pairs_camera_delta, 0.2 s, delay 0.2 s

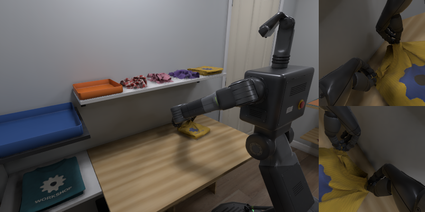R 278 120 1538, -6 86 50, -86 -30 42, 0, tips 15 38 125, 21 53 126, 4 52 126, -12 47 122, -27 49 110. L 157 165 1440, -6 86 51, 20 51 -84, 0, tips 16 -42 123, 21 -57 126, 4 -56 125, -13 -51 122, -28 -53 109. Base. Camera 1493, -5 -94 -35

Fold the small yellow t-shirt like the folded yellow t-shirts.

R: position x=-1 y=+5 z=+3 rotation rx=+0.4 ry=+0.4 rz=+0.3 thumb thumb_x=+1 thumb_y=+21 thumb_z=-8 index index_x=-1 index_y=-13 index_z=-5 middle middle_x=+0 middle_y=-6 middle_z=-3 ring ring_x=+0 ring_y=+1 ring_z=+0 | L: position x=-1 y=+3 z=+3 rotation rx=+0.2 ry=-0.1 rz=+0.1 thumb thumb_x=+1 thumb_y=-13 thumb_z=-5 index index_x=-1 index_y=+11 index_z=-4 middle middle_x=+0 middle_y=+4 middle_z=-2 ring ring_x=+0 ring_y=+0 ring_z=+0 | base forward=+0 left=+0 turn_left=+0.0
